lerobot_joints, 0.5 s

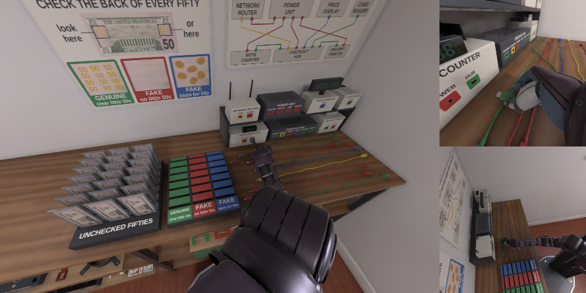R joints -13 26 46 89 -9 -59 103, 269 -648 27, 55 -34 -76, -53 -85 0, 4, tips 11 26 104, 13 49 105, 6 37 53, -8 34 48, -18 33 44. Torso joints 700. Base. Head -52 45. Camera 99 -68 623, 44 -56 -71, -79 -61 0
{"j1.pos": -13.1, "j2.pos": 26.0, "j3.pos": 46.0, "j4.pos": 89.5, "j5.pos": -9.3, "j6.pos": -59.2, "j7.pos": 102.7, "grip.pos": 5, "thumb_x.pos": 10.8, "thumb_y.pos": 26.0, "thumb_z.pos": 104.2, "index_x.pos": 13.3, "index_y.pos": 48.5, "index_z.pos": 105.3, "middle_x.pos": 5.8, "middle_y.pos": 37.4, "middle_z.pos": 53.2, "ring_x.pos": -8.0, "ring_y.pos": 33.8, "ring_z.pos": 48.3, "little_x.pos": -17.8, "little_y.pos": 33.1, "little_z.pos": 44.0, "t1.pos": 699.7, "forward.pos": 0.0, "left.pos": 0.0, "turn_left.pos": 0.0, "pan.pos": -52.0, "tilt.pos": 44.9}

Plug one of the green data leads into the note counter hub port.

{"j1.pos": -3.0, "j2.pos": 28.0, "j3.pos": 43.0, "j4.pos": 85.8, "j5.pos": -17.4, "j6.pos": -67.3, "j7.pos": 106.3, "grip.pos": 0, "thumb_x.pos": 14.0, "thumb_y.pos": 46.5, "thumb_z.pos": 96.9, "index_x.pos": 17.3, "index_y.pos": 28.0, "index_z.pos": 95.6, "middle_x.pos": 5.8, "middle_y.pos": 37.9, "middle_z.pos": 52.8, "ring_x.pos": -8.5, "ring_y.pos": 34.8, "ring_z.pos": 47.4, "little_x.pos": -17.9, "little_y.pos": 34.5, "little_z.pos": 42.6, "t1.pos": 699.7, "forward.pos": 0.2, "left.pos": 0.0, "turn_left.pos": 0.0, "pan.pos": -51.9, "tilt.pos": 44.9}
